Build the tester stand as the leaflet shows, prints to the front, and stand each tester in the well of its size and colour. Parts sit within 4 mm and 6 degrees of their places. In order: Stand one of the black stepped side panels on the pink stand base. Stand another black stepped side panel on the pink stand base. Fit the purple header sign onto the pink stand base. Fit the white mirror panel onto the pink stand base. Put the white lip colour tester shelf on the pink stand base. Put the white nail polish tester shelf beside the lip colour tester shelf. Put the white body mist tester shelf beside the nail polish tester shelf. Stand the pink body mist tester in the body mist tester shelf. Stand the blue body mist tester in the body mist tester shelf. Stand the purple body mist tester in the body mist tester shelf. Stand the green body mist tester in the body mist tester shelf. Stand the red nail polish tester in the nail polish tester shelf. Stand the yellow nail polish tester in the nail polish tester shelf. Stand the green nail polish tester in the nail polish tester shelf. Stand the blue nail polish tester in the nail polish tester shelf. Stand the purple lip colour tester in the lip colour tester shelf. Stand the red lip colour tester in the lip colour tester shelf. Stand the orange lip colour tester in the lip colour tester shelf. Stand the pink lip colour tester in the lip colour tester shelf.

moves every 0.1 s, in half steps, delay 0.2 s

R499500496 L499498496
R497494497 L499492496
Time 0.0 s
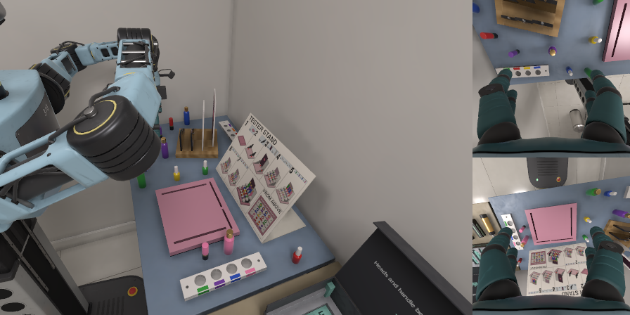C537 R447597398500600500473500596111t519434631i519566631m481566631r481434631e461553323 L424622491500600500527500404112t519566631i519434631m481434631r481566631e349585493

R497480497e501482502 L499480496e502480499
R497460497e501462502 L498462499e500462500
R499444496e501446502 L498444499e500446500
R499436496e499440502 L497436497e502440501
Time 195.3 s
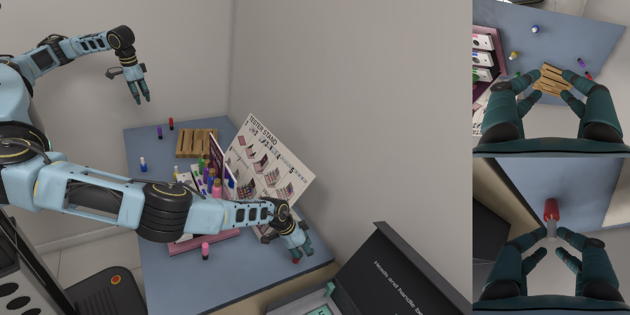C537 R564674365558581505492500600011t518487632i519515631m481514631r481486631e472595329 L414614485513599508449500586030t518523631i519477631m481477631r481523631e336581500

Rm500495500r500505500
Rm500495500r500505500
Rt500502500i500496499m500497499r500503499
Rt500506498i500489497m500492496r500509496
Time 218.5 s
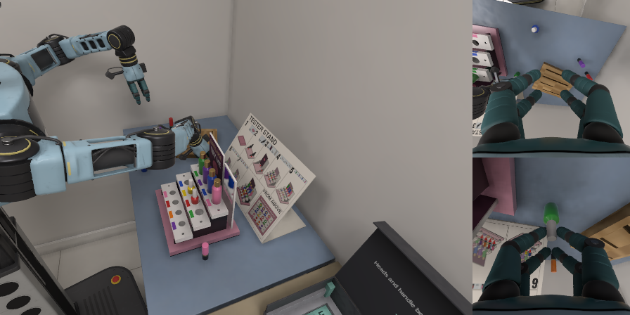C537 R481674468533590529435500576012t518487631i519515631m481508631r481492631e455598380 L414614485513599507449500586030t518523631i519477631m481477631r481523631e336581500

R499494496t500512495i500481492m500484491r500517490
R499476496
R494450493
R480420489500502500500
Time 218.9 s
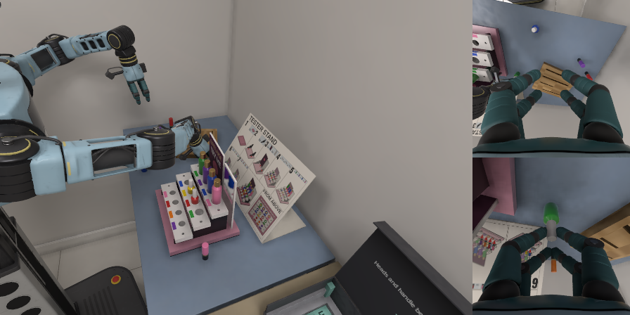C537 R481674468533590529435500576009t518488631i519514631m481506630r481495631e456598380 L414614485513599507449500586030t518523631i519477631m481477631r481523631e336581500

R464398483500504500500e528440480
R448382475498506499500e525426479
R437372467498506499500
R432370456496508499500
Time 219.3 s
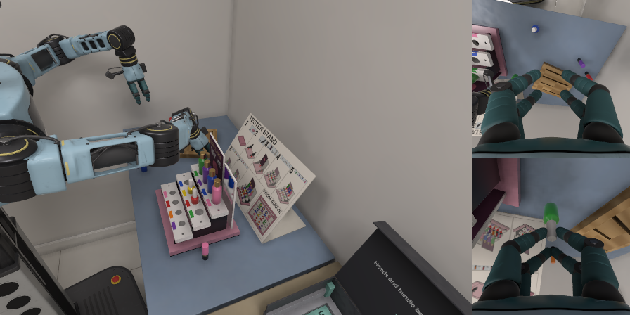C537 R477661466534590529436500577009t518488630i519513631m481506630r481495630e461588376 L414614485513599507449500586030t518523631i519477631m481477631r481523631e335581500

R436370445496510499500
R443378426496512499500
R452388407496512499500e520434445
R469410384496512499500e526442425
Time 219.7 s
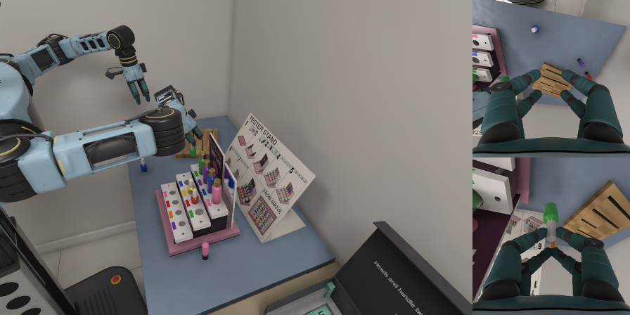C537 R468642460536590526439501579009t518488630i519513631m481506630r481495630e464579372 L414614485513599507449501586030t518523631i519477631m481477631r481523631e335581500

R487432367494512500500
R505458356494514500500
R520482350494514500500
R532502347494514500500
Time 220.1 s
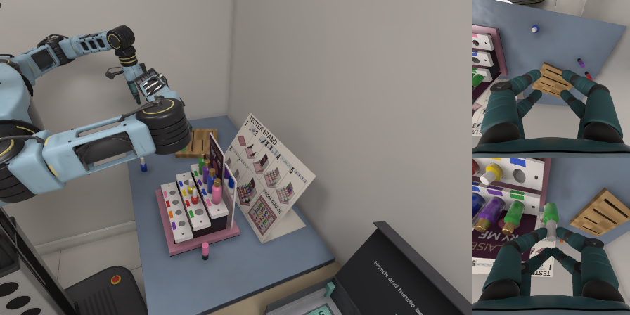C537 R462626443538589523444503583009t518488630i519513631m481506630r481495630e468569359 L414614485513599507449501586030t518523631i519477631m481477631r481523631e336581500

R538516349493512498500e510512367
R543528352493512498500e499516364
R549540359493514498500
R556556375494514500500
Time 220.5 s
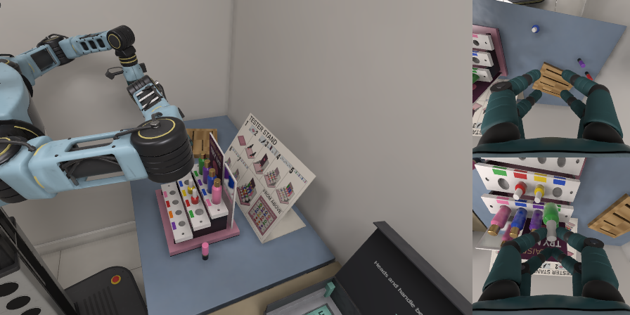C537 R466624419541589518450505586009t518488630i519513631m481506630r481495630e472569337 L414614485513599507449501586030t518523631i519477631m481477631r481523631e336581500

R563572396494516500500
R560586428494514500500
R553590457494512500500
R534578481
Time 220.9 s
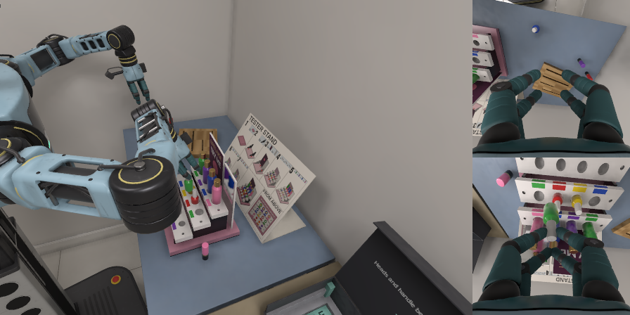C537 R477635396543590512457508590009t518488630i519513631m481506630r481495630e469576314 L414614485513599507449500586030t518523631i519477631m481477631r481523631e336581500

R518560491498504499500
R505536497
hold
hold
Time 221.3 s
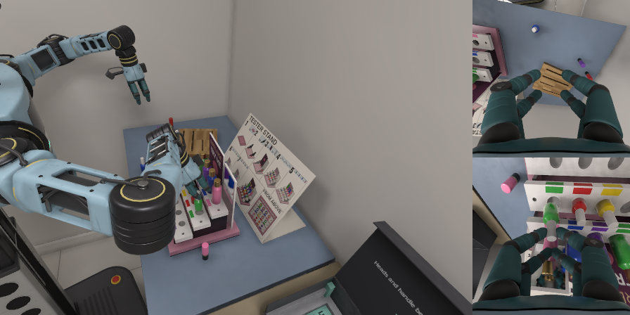C537 R483647392543590508461510592009t518488630i519513631m481506630r481495630e469580314 L414614485513599507449500586030t518523631i519477631m481477631r481523631e336581500

hold
hold
hold
hold
hold
